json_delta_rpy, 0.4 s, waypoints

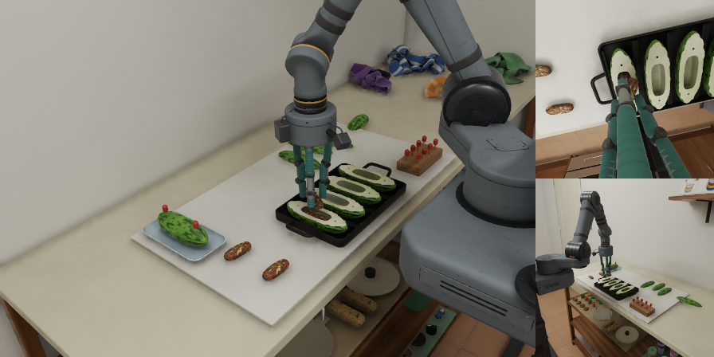R 434 23 95, 0 -1 -100, 53 -85 1, 33. Base. Camera -132 727 671, 61 -61 -51, -73 -68 -6

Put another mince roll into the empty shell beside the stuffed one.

{"arm": {"position": {"x": -4.3, "y": -49.5, "z": -0.2}, "rotation": {"roll": 0.1, "pitch": 0.2, "yaw": 16.7}, "grip": 0.25}, "base": {"forward": 0.0, "left": 0.1, "turn_left": 0.0}}
